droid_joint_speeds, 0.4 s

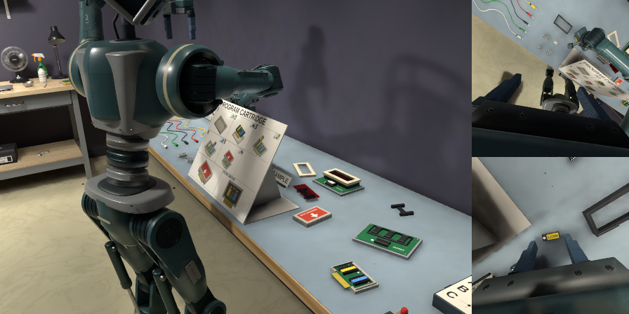R joints 82 -1 -112 61 -86 67 105, 501 26 32, 0 -1 -100, 67 74 -1, 54. L joints 152 37 -119 97 -42 99 -129, 374 184 483, 0 0 -100, 0 -100 0, 110. Torso joints 471. Base. Camera -639 -963 585, 70 63 -35, 66 -75 -5

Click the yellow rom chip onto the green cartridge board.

[-0.03, -0.03, -0.01, -0.03, -0.01, -0.02, 0.00, 0.51, 0.00, 0.00, 0.00, 0.00, 0.00, 0.00, 0.00, 0.00, 0.000, 0.000, 0.000, 0.000]
